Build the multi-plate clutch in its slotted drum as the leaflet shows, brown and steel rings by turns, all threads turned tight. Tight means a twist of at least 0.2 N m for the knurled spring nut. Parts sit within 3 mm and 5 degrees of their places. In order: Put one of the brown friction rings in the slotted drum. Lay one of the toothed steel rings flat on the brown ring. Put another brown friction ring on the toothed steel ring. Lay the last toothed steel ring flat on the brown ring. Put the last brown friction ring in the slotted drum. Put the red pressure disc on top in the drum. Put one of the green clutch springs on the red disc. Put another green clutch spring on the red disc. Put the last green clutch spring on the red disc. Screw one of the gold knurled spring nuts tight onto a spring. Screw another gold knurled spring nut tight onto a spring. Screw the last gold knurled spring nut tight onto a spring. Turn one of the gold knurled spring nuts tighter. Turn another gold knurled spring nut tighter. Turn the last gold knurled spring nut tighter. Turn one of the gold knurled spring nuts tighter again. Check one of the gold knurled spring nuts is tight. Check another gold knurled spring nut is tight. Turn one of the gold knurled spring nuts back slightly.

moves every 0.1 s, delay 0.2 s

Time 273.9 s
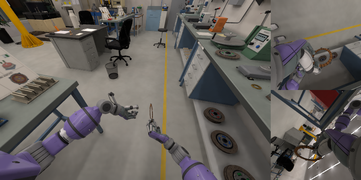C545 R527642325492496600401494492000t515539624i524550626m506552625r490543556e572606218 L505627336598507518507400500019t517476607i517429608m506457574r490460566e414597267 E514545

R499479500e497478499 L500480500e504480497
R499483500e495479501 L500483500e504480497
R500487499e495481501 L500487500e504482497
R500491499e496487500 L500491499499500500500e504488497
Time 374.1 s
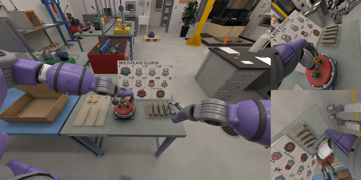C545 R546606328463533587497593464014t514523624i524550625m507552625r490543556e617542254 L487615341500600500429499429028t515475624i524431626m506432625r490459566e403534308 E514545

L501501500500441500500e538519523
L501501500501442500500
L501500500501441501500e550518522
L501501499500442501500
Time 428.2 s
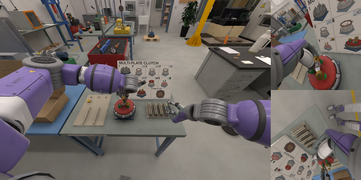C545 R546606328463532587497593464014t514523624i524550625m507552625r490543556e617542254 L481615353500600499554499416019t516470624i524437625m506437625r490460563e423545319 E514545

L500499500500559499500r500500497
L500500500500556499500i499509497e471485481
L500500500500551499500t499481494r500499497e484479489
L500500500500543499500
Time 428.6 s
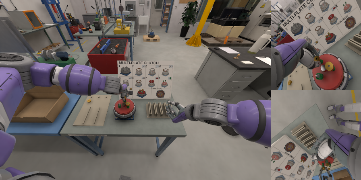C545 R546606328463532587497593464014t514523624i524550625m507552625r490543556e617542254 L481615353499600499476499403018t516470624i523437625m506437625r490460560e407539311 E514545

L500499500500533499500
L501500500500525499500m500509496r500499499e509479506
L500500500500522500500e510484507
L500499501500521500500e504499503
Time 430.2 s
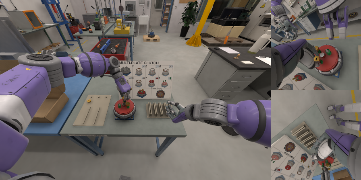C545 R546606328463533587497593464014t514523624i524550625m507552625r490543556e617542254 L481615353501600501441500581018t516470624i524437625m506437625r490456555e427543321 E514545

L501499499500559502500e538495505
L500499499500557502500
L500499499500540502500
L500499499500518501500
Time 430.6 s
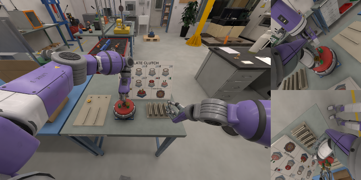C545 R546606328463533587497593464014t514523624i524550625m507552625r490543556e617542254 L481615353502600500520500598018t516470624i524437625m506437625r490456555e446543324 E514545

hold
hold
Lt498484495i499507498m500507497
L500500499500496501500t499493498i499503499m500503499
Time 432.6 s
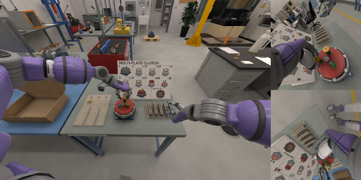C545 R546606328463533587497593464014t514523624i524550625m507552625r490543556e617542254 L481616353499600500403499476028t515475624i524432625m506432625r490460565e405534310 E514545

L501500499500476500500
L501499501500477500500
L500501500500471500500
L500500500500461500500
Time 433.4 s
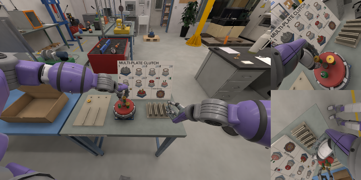C545 R546606328463533587497593464014t514523624i524550625m507552625r490543556e617542254 L481615352500600499458499409028t515475624i524432625m506432625r490460566e404536309 E514545

L500500500500440501500e546513523
L500501499500441501500
L501500499500447501500
L501501498499467501500e527509509
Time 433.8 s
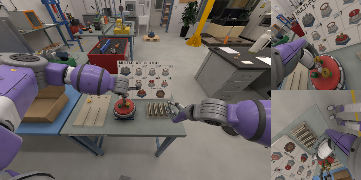C545 R546606328463533587497593464014t514523624i524550625m507552625r490543556e617542254 L481615353501600500537499407028t515475624i524432625m506432625r490460566e419542317 E514545

L500501499499488501500
hold
hold
Lt500496500i499503500m500503500
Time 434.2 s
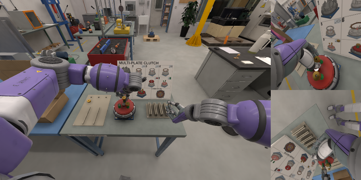C545 R546606328463533587497593464014t514523624i524550625m507552625r490543556e617542254 L481615353501600500577500437028t515475624i524432625m506432625r490460566e430546321 E514545

L501500500t500494500i499505500m500505500
hold
L500500500500501501500t500501500i500502500m500505500
Lt500495498m500502499
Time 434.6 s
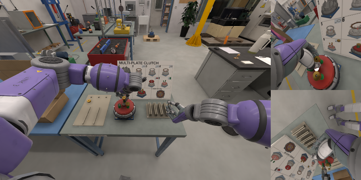C545 R546606328463533587497593464014t514523624i524550625m507552625r490543556e617542254 L481615353500600500577500437023t515472625i524435625m506434625r490460566e430546321 E514545

L500500500500504500500t501487496i499505498m500504498r500500498
L500500500499523500500t502480494i499508497m500506497r500500497
L500500501500543500500t501482495m500507497r500500497e468487490
L499499500500554499500t501482495i499509498m500508497r500500497
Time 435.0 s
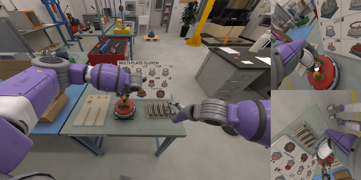C545 R546606328463533587497593464014t514523624i524550625m507552625r490543556e617542254 L481615353500600500576500435021t515471624i524436625m506436625r490460565e430546321 E514545

L499499500500559499500t502480494r500500497
L500500500500559500500m499508497r500500497e457486477
L500500500500559500500i498509497r500500497
L500500500499555499500r500499497
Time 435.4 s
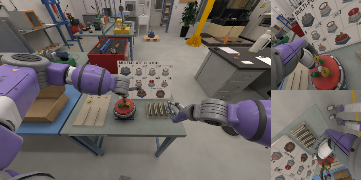C545 R546606328463532587497593464014t514523624i524550625m507552625r490543556e617542254 L481615353500600499517499401019t515470624i524436625m507436625r490460561e415541316 E514545

L500500500499552499500e484478489
L500500500500543499500
L500499500500532499500t502482494i499510497r500499499e504476503
L500500500500525499500
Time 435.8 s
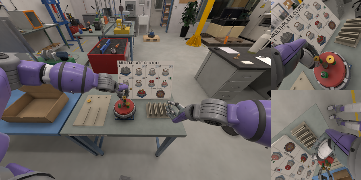C545 R546606328463533587497593464014t514523624i524550625m507552625r490543556e617542254 L481615353499600499442498419018t515469624i523436625m506436625r490459558e404534309 E514545

L500500501500522499500e510485506
L500499501500521500500r500499499e504498502
L501500501500522500500
L501500500500527500500e494530497
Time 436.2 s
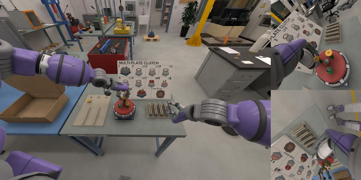C545 R546606328463533587497593464014t514523624i524550625m507552625r490543556e617542254 L480615352500600500415500448018t515469624i524436625m506436625r490458557e406526310 E514545

L501499500500532500500e497537498
L500499500499535500500e504535501
L500500500499541500500
L500500500500550499500
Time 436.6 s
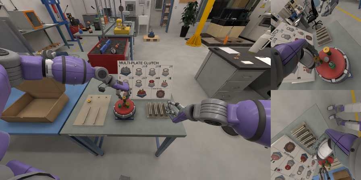C545 R546606328463533587497593464014t514523624i524550625m507552625r490543556e617542254 L481615353499600500402499483018t516470624i524436625m506437625r490457556e405536310 E514545

L500500499500557499500t500481494
L500500499500558500500e549507525
L501500499500559501500
L501499499500560501500e557499520
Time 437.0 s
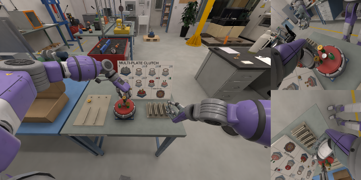C545 R546606328463533587497593464014t514523624i524550625m507552625r490543556e617542254 L481615353500600500412500548018t515470624i524436625m506437625r490457556e416545315 E514545

L501499499500559501500
L500499499500560501500e549494510
L500499499501559501500
L500499499501559501500
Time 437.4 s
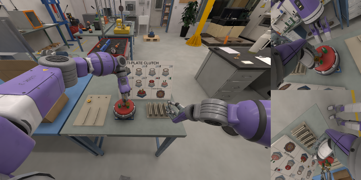C545 R546606328463533587497593464014t514523624i524550625m507552625r490543556e617542254 L481615353501600500477501597018t515470624i524437625m506437625r490457556e437546323 E514545

L500499499500542502500
L500499499500521502500
hold
hold
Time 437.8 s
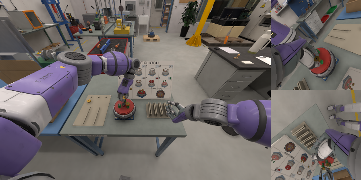C545 R546606328463533587497593464014t514523624i524550625m507552625r490543556e617542254 L481615353501600499549500587018t515471624i524437625m506438625r490457556e449544324 E514545

Lt500487496i499506498m500504498
L500499499501496501500t500497500i500501500m500501500e500496500
L500500499501476501500t500501500i500499500m500499500
L499500500501455501500t500501500i500498500m500498500
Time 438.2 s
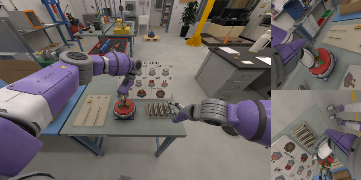C545 R546606328463533587497593464014t514523624i524550625m507552625r490543556e617542254 L481615353500600499553501585019t515471624i524437625m506438625r490457556e450544324 E514545

L498501501501445501500t500501500i500498500m500497500e472505497
L498500501501442500500t501501500i500498500m500497500
L498500500500441500500t501502499i500498500
L498500500500442500500t500501499e448498486
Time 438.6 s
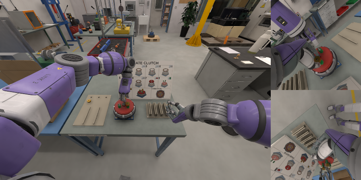C545 R546606328463533587497593464014t514523624i524550625m507552625r490543556e617542254 L481615353500600500504500600024t515474625i524435625m506436625r490457556e444545324 E514545

L499500500500441500500m500499500
L499499501501441500500m500499500r500501503e445491478
L499501500500441500500i500499500m500499500r500501505
L499500500501442500500m501499500r500501505
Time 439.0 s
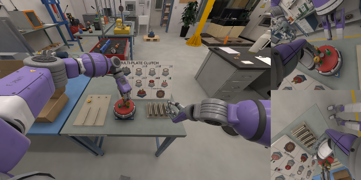C545 R546606328463532587497593464014t514523624i524550625m507552625r490543556e617542254 L481615353499600500429500570027t515475624i524433625m506434625r490457556e424545319 E514545

L499499499501450499500r500501506e468482481
L500499499501461499500r500501505
L500500500501466499500r500501504
L501500500501469500500e496477498
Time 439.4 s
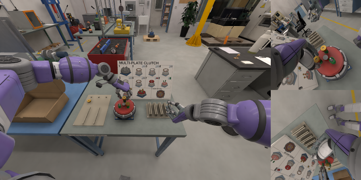C545 R546606328463532587497593464014t514523624i524550625m507552625r490543556e617542254 L481616353499600499400499499028t515475624i524432625m506433625r490459562e407540311 E514545

L500499499500472499500e502475501
L500499498500475499500
L501499499500476500500
L501501500500475500500
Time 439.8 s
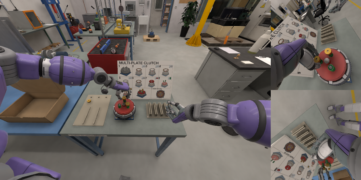C545 R546606328463533587497593464014t514523624i524550625m507552625r490543556e617542254 L481615353499600500410499456028t515475624i524432625m507432625r490460566e404530309 E514545

L500500501500468500500
L499500501500460500500
L500499501501453500500e511516508
L501499501501448500500
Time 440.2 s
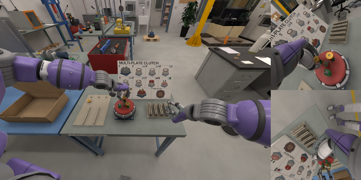C545 R546606328463533587497593464014t514523624i524550625m507552625r490543556e617542254 L481616353499600499433499426028t515475624i524432625m507432625r490460566e403534308 E514545

L501499501501443500500e534513523
L501501500500442501500
L500501500500441501500e547514523
L500500499500441501500
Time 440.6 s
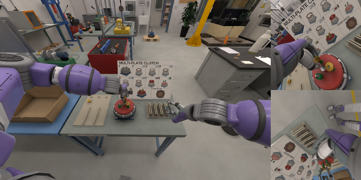C545 R546606328463533587497593464014t514523624i524550625m507552625r490543556e617542254 L481615353501600499499499400028t515475624i524432625m507432625r490460566e411540313 E514545

L500500499500447502500
L501501498499468502500
hold
hold
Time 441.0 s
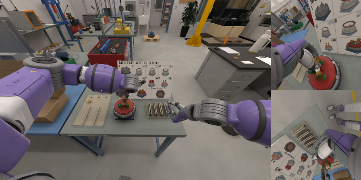C545 R546606328463533587497593464014t514523624i524550625m507552625r490543556e617542254 L481615353501600500571500430028t515475624i524432625m507432625r490460566e428546320 E514545

hold
hold
Li500501500
Lt500496500i500505500m500504500
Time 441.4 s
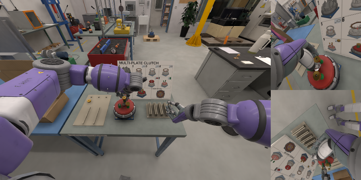C545 R546606328463533587497593464014t514523624i524550625m507552625r490543556e617542254 L481615353500600500577500437028t515475624i524432625m507432625r490460566e430547321 E514545

hold
Li500505500
L500500500500501500500t500501500i500501499m500499500
L500500500500505500500t500494499i499504499m499503499r500500499
L500501500500523499500t501486497i499507498m499506498r500500497e483490496
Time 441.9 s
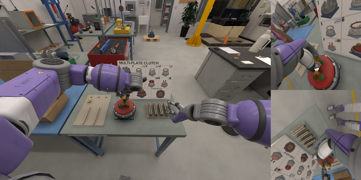C545 R546606328463533587497593464014t514523624i524550625m507552625r490543556e617542254 L481615353499600500577500437022t515472624i524435626m507435625r490460566e430547321 E514545

L500500500500543499500t501490498i499505499m500504499
L499500500500555500500t501489497i499506498m500504498r500500497
L499500500500558500500t500488496i499506498m500505498r500500497e455485480
L500500500500559500500t500486496i499508498m500506498
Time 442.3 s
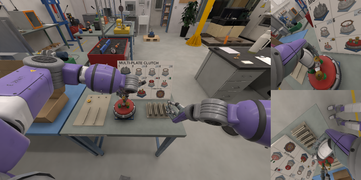C545 R546606328463532587497593464014t514523624i524550625m507552625r490543556e617542254 L481615353500600500555500416019t516471624i524437625m506436625r490460563e424544319 E514545

L500500500499559499500t500484495m500506498r500500497
L500500500499555499500t500483495i498509498m500507498e472485481
L500500499499552499500i498509497r500499497e485477489
L500500500500542499500m500507497
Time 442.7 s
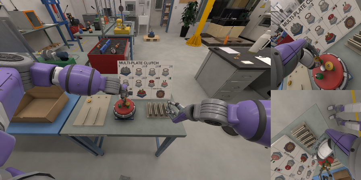C545 R546606328463533587497593464014t514523624i524550625m507552625r490543556e617542254 L481615353499600499476499403018t516470624i524437625m506437624r490460560e407539311 E514545

L500500500500532499500e504478503
L500500500500524499500r500499499
L500500500500522500500e509485506
L500499501500522500500e504499502
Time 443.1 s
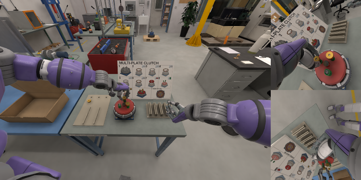C545 R546606328463533587497593464014t514523624i524550625m507552625r490543556e617542254 L481616353499600500424499435018t515470624i524437625m506436624r490459557e404530309 E514545

L500500501500524500500r499499499e497517499
L500500501500528500500e494531497
L500500500500532500500e498535499
L500499500500535500500e506532502
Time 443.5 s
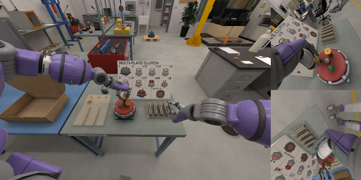C545 R546606328463532587497593464014t514523624i524550625m507552625r490543556e617542254 L481616353499600500407499462018t516470624i524437625m506437624r490457556e406529310 E514545

L501500500500542499500
L500500500500551499500
L501500500500557500500
L501500500500560500500t499484494e552507526
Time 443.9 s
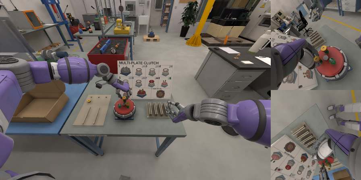C545 R546606328463532587497593464014t514523624i524550625m507552625r490543556e617542254 L481615353499600500401499512018t516470624i524437625m506437624r489457556e408542311 E514545

L501500499500560501500
L501499499500559501500e557499519
L501499499500558501500
L501499500500560501500e549494510
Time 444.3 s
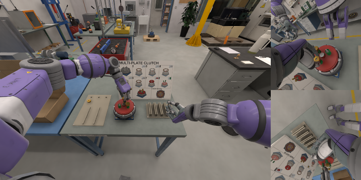C545 R546606328463533587497593464014t514523624i524550625m507552625r490543556e617542254 L481616353501600500441501581018t515470624i524437625m506437624r489457556e427546320 E514545

L501499499501560502500
L501499500501558502500t499482495i499507498m500505499
L500499500501540501500e516492502
L500499499500518501500
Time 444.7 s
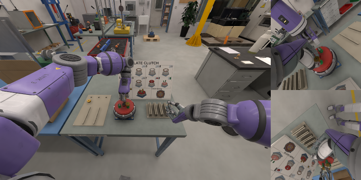C545 R546606328463533587497593463014t514523624i524550625m507552625r490543556e617542254 L481615352501600499520500598018t515471623i524438625m506438624r489457556e446545324 E514545

L500499499
hold
Lt499485495i499507498m500505498
L500500499t499494498i499503499m500502499
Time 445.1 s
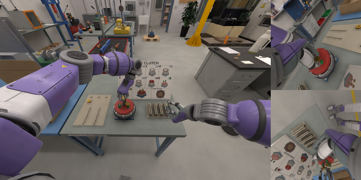C545 R546606328463533587497593464014t514523624i524550625m507552625r490543556e617542254 L481615353501600499553501585018t515471624i524437625m506437625r489457556e450543325 E514545

L500501500501498501500t500501500i500499500m500499500
L500501500501481501500t500501500
L500500500501459501500t500501500i500498500m500498500
L499500500501445501500t500502500i500498500m500497500e473505497
L498501501501441501500i500498500
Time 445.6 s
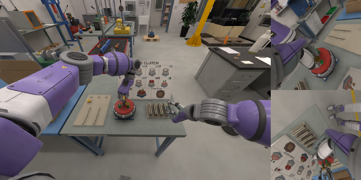C545 R546606328463533587497593464014t514523624i524550625m507552625r490543556e617542254 L481616353500600499538501593022t516473624i524436625m506436625r489457556e449544325 E514545

L498500501501441500500t500501500e454500492
L499500500500442500500
L499500500500442500500t500499500i500499500m500499500
L499501500500441500500t500499500m500499500r500502505e444494479
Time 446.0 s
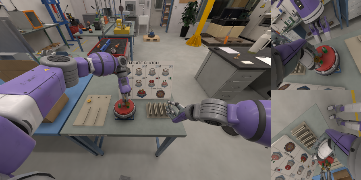C545 R546606328463532587497593464014t514523624i524550625m507552625r490543556e617542254 L481616353500600500457500590026t515475624i524434625m506434625r489457556e436546323 E514545

L499499501501441500500m500499500r500501505
L499499500501441500500t499500500r501501505
L500499499501449499500i499499500r501501505e466484479
L500500499501458499500m500499500
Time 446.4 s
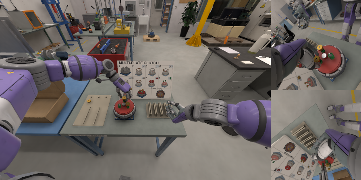C545 R546606328463533587497593464014t514523624i524550625m507552625r490543556e617542254 L481616353498600499405499530026t516474624i524433625m506433625r489458560e415543315 E514545

L500500500501466499500r500501503e488479493
L500501500500469499500r500500502
L500499499500472499500e500476501
L500498499500474500500r500500501
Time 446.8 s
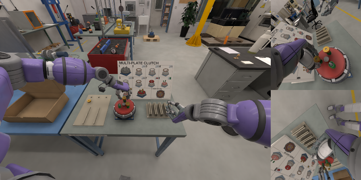C545 R546606328463533587497593463014t514523624i524550625m507552625r490543556e617542254 L481616353499600500404499472027t515474624i523432625m506432625r490460565e404536309 E514545

L501500498500475500500
L501501500500475500500
L500500501500470500500
L499500501500462500500
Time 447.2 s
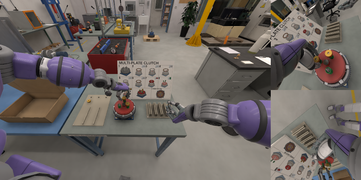C545 R546606328463533587497593464014t514523624i524550625m507552625r490543556e617542254 L481616352500600499421499439027t515474624i523432625m506432625r490460566e404530309 E514545

L500499501501455500500e509517505
L501499501501448500500
L501499501501443500500e533513521
L500502500500441501500
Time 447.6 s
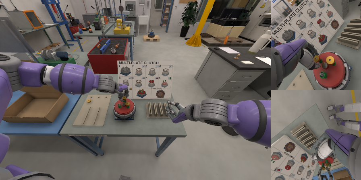C545 R546606328463532587497593464014t514523624i524550625m507552625r490543556e617543254 L481616353500600499465499406027t515474624i523432625m506432625r490460566e404537309 E514545

L501500500500441501500
L501500499500441501500e548515520
L500501499500446502500
L500501499499464502500
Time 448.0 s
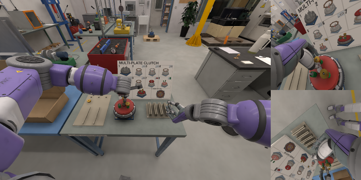C545 R546606328463533587497593464014t514523624i524550625m507552625r490543556e617542254 L481615353501600500545499411028t515474624i523432625m506432625r490460566e418544317 E514545

hold
L500500499
hold
Lt500498500i500503500m500502500
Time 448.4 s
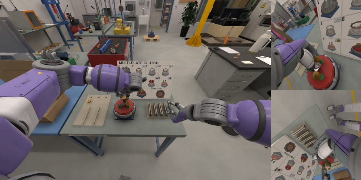C545 R546606328463533587497593464014t514523624i524550625m507552625r490543556e617542254 L481616353500600500578500437028t515474624i523432625m506432625r490460566e430548321 E514545

Lt500496500i500505500m500504500
hold
Lt500496500i500505500m500504500
L500500500500501500500t500501500i501500500m500504500
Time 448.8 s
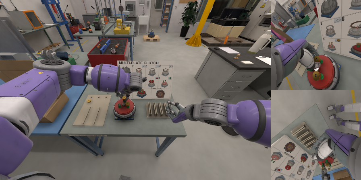C545 R546606328463533587497593464014t514523624i524550625m507552625r490543556e617542254 L481616353500600499577500437023t515472624i523435625m506434625r490460566e430548321 E514545

Lt501500500i500501500m500499500
L500500500500504500500t501488497i499507498m500504498r500500499
L500500500500523500500t502477493i498512496m500508496r500500497
L500500500500543500500t502477492i498512496m500510496e468486491
L499500500500554499500t502477492i498512496m500510496r500500497
